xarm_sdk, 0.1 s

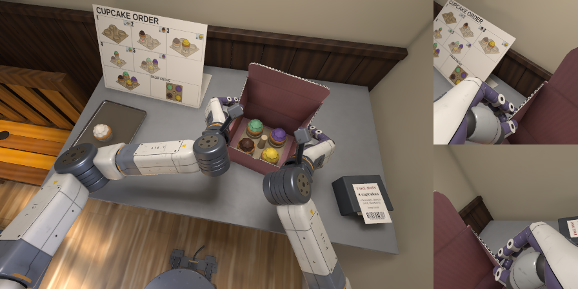R 728 -80 213, 75 43 -51, 50 -87 0, 2, tips 19 35 123, 25 55 127, 7 50 124, -10 42 56, -22 42 51. L 712 122 210, 80 -31 -51, -36 -93 -1, 1, tips 18 -39 124, 28 -57 127, 6 -52 125, -10 -43 56, -22 -41 51. Base. Camera 354 -12 710, 39 22 -89, 49 -87 0
right.set_servo_cartesian([727.6, -79.8, 212.7, 179.6, -59.4, 30.0])
right.set_gripper_position(22)
right.move_thumb(18.7, 35.0, 123.4)
right.move_index(25.2, 54.6, 127.0)
right.move_middle(6.8, 50.3, 124.4)
right.move_ring(-9.8, 42.4, 55.9)
right.move_little(-21.7, 41.9, 50.6)
left.set_servo_cartesian([712.1, 121.8, 210.2, -179.3, -59.2, -21.7])
left.set_gripper_position(8)
left.move_thumb(18.3, -38.6, 124.3)
left.move_index(27.7, -56.6, 127.4)
left.move_middle(5.8, -52.5, 124.6)
left.move_ring(-10.1, -43.4, 55.8)
left.move_little(-21.8, -41.5, 51.3)
base.move(0.0, 0.0, 0.0)

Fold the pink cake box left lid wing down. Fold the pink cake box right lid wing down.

right.set_servo_cartesian([712.6, -79.8, 183.8, 179.9, -63.5, 31.8])
right.set_gripper_position(0)
right.move_thumb(17.1, 49.1, 118.7)
right.move_index(20.6, 39.0, 121.0)
right.move_middle(6.1, 46.1, 122.2)
right.move_ring(-10.0, 42.6, 55.6)
right.move_little(-20.9, 41.1, 51.3)
left.set_servo_cartesian([696.6, 116.6, 183.4, -180.3, -63.3, -23.3])
left.set_gripper_position(3)
left.move_thumb(15.9, -56.6, 117.4)
left.move_index(21.3, -39.7, 121.9)
left.move_middle(5.7, -49.0, 122.6)
left.move_ring(-10.4, -42.8, 55.9)
left.move_little(-21.3, -41.1, 51.7)
base.move(0.1, 0.1, 0.0)
